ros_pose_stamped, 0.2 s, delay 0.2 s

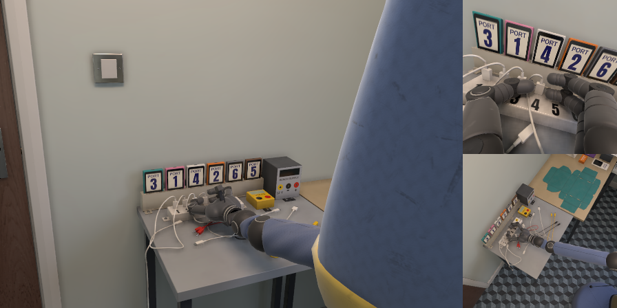R 954 -433 51, 96 -25 -12, -23 -96 17, 19, tips 0 -21 157, 15 21 160, -15 21 160. Base. Camera 47 349 602, 67 -67 -31, -69 -72 4
pose: {position: {x: 0.9545, y: -0.4333, z: 0.0513}, orientation: {x: 0.747, y: -0.031, z: 0.649, w: 0.143}}
gripper: {position: 0.0190}
thumb: {thumb_x: 0.0000, thumb_y: -0.0206, thumb_z: 0.1570}
index: {index_x: 0.0152, index_y: 0.0212, index_z: 0.1603}
middle: {middle_x: -0.0152, middle_y: 0.0206, middle_z: 0.1598}
base: {forward: 0.0000, left: 0.0000, turn_left: 0.000}

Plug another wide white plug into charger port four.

pose: {position: {x: 0.9535, y: -0.4323, z: 0.0519}, orientation: {x: 0.746, y: -0.032, z: 0.650, w: 0.144}}
gripper: {position: 0.0189}
thumb: {thumb_x: 0.0000, thumb_y: -0.0203, thumb_z: 0.1573}
index: {index_x: 0.0152, index_y: 0.0176, index_z: 0.1592}
middle: {middle_x: -0.0152, middle_y: 0.0184, middle_z: 0.1588}
